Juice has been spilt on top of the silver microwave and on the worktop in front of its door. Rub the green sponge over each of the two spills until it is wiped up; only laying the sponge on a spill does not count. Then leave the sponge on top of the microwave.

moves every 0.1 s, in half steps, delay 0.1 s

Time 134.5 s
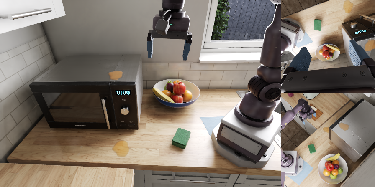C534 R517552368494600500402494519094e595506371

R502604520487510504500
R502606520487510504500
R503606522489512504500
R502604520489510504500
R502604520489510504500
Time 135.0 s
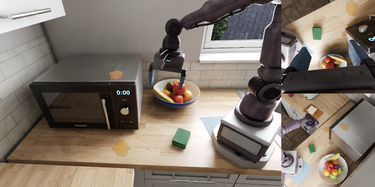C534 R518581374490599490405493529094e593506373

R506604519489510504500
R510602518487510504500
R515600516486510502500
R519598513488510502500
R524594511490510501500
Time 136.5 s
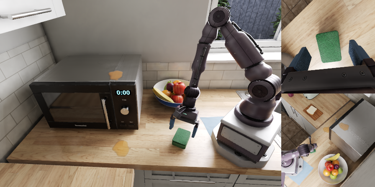C534 R540643379480592466414500551094e571528413

R500502500
R499514498
R499530498
R499538498
R498540499500500500481
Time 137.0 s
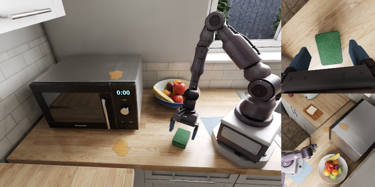C534 R540647378480592466414500550094e570533418

R499536498
R499528498
R500516500
hold
hold
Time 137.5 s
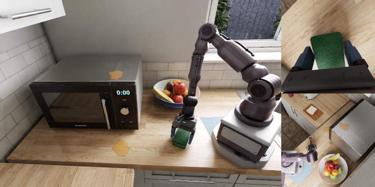C534 R540655378480592466414500550075e569544426

R500498500500500500461
hold
R500500500
hold
hold
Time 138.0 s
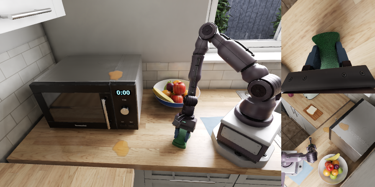C534 R540654378480592466414500550038e569544426

hold
R487482498501510498500
R471460494503520495500
R455450489504532493500e480432422
R442454488506544492500e473436406
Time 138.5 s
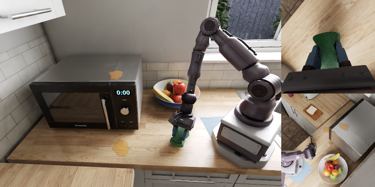C534 R535647377479593471422502562038e566534416

R435470486506550494500
R433488485505552494500
R435498486505552496500
R435500486506552498500
R435498486504552499500
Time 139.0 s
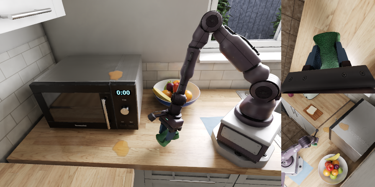C534 R517644373473596488459500591038e558531402

R435498486502552501500
R435498486501552504500
R433498487502552506500
R431504486502550508500
R426510485502550508500
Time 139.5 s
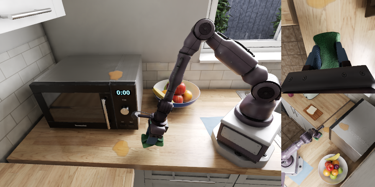C534 R501643370469595502502498600038e551535397

R419516483500548508500
R417522482499544511500
R433522485500532508500
R450518488500520506500
R474510496499510504500
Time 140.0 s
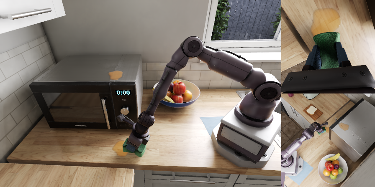C534 R480649365465593516541500591038e540549387

R491502499
hold
hold
R487516500
R472532496
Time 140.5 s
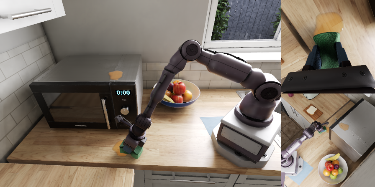C534 R479649365465592516542500591038e539550387

R460534493
R453522496
R447514504
R445510517
R455506539
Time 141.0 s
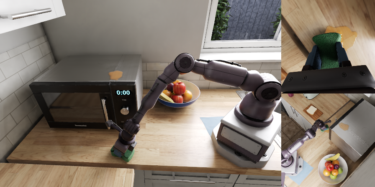C534 R466655365465592516542500591038e534563386

R475506556
R506506559
R533506553
R554506532502502499500
R562506504
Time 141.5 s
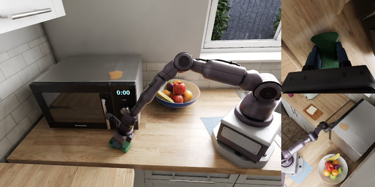C534 R467655377464592516542501591038e536563392

R555506475
R540506452
R512506442
R483506445
R459506460
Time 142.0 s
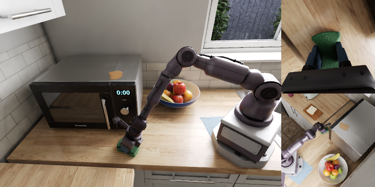C534 R473655367464592517543499590038e536557387

R447506483
R447504512
R457504538
R482506556
R510506560
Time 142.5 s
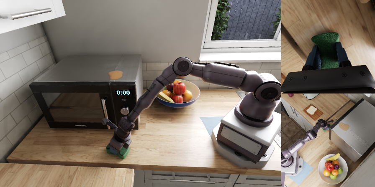C534 R462655370465592517542500591038e534565387

R538506549
R557506529
R560506498
R554506473
R533506450
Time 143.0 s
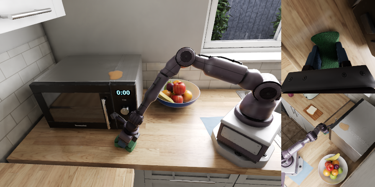C534 R474655375464592517542500591038e538556392

R512504442
R499492448
R493482464
R493484483
hold
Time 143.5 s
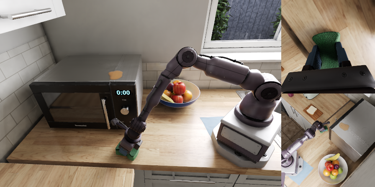C534 R474652365465592517542500591038e537556387

hold
hold
R499472502
R498442507500502500500
R497416511500504500500
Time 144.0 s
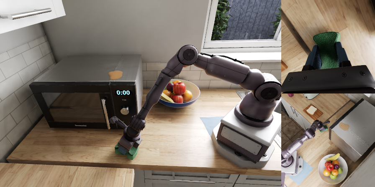C534 R474646365465592517543500590038e538552388

R498402513500504500500
R496394514500504500500
R498392513499504498500
R498392513499504498500
R496392514500504500500
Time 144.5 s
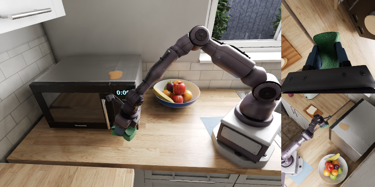C534 R473621369466592518546500589038e546540392

R494392514500504500500
R494392514500504500500
R496392516500506500500
R496394520
R495400533500504500500
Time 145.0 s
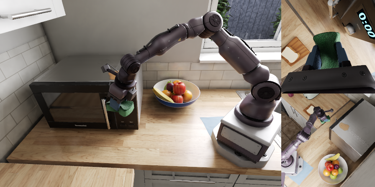C534 R472588373466592519550500587038e556529393

R496410549500506500500
R496432568500506500500
R496454583502506499500
R497478593
R496498595501504502500e511504528
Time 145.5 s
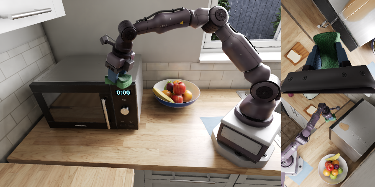C534 R471572392468592521554500584038e560527398

R496514595
R498520589500504500500
R500520573
R500514554
R501506529
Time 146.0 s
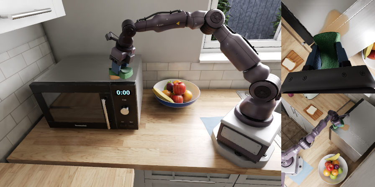C534 R471576413468592521556500583038e562530406

hold
hold
R499500498500502500500
hold
hold
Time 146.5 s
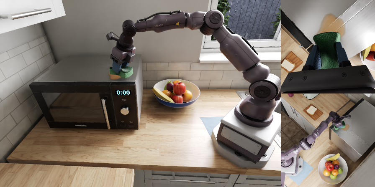C534 R471576414468592522556500583038e562531406

R498516513
R496532528
R496534541
R494524548
R483516560
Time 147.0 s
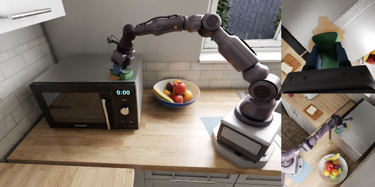C534 R470582422468592521556501583038e561534410

R469510562502500499500
R454508539
R443508511
R448508472
R462508443
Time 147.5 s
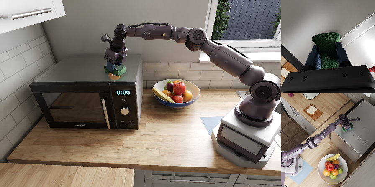C534 R459582430468592522556500583038e550545408

R484506427
R511506426
R537506445
R554506473
R557506510
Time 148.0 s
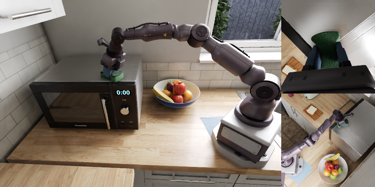C534 R461582415467592523556500583038e551541403

R550506541e546470528
R529506566e524494524
R502506575
R473506563
R452506540
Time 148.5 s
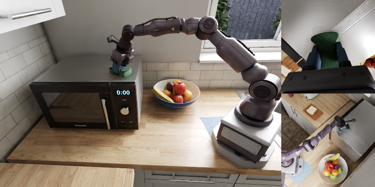C534 R468582427467592522556500583038e559536410

R442506503
R446508468
R465508440
R487506424
R514504429
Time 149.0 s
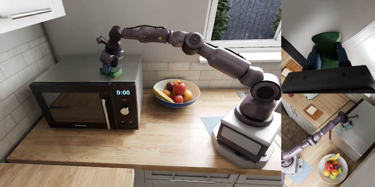C534 R456582421468592523557500582038e546546402

R537506445
R556506479
R560506511
R548506546
R527506569
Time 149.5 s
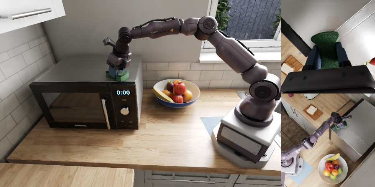C534 R468582418467592522556500583038e559534408

R506506586
R489504595
R481502596
R479500590
R484498572
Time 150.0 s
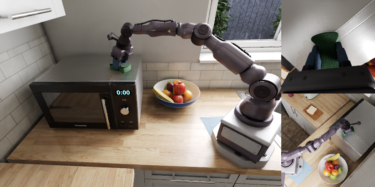C534 R466582442468592522556500583038e554545413

R491498551
R496498526
hold
hold
hold
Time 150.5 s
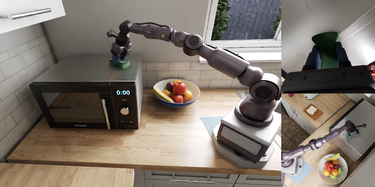C534 R465581448468592522556500583038e549552411

R501502502500500500540
R501502502500500500540
R498500501500500500537
hold
hold
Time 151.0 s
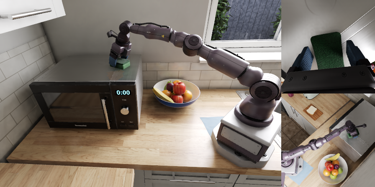C534 R464581449468592522556500583082e549552411

hold
R505492496
R514476491
R521456487
R528442481
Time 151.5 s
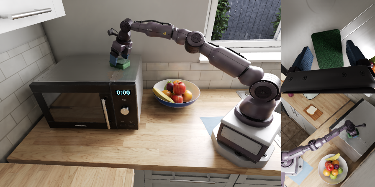C534 R466578447468592522556500583082e551549412

R533434479
R533434479
R528444481
R523458487
R514474491
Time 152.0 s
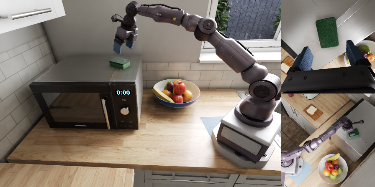C534 R474562442468592522556500583082e559537412

hold
hold
hold
hold
hold
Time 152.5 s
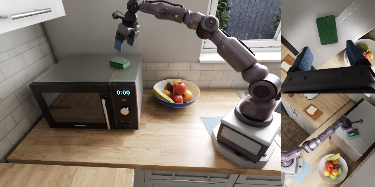C534 R475559441468592522556500583082e561535411

hold
hold
hold
hold
hold
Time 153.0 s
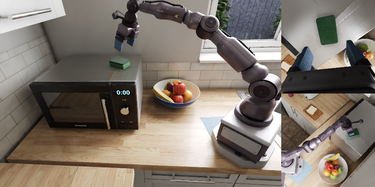C534 R475559441468592522556500583082e561535411

hold
hold
hold
hold
hold
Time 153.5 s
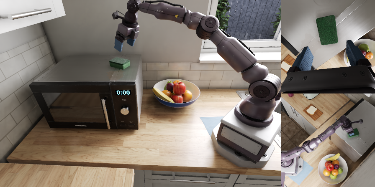C534 R475559441468592522556500583082e561535411

done
